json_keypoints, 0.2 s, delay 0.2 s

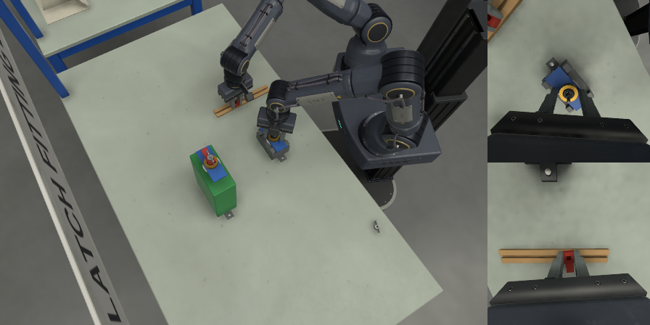R 548 -30 21, 0 0 -100, 87 49 0, 20. L 441 137 67, 0 0 -100, -94 34 0, 43. Base. Camera 611 711 1158, -5 -41 -91, -99 11 1
{"right": {"points": [548.0, -30.4, 140.5, 530.9, -39.6, 20.5, 565.4, -20.3, 20.6]}, "left": {"points": [440.7, 137.5, 186.6, 411.1, 147.6, 66.6, 470.1, 126.5, 66.7]}, "base": [0.0, 0.0, 0.000]}

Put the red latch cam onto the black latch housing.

{"right": {"points": [547.3, -29.3, 155.7, 534.7, -36.0, 35.6, 560.4, -21.6, 35.8]}, "left": {"points": [440.9, 137.9, 200.9, 404.4, 150.8, 80.8, 477.4, 124.5, 80.9]}}
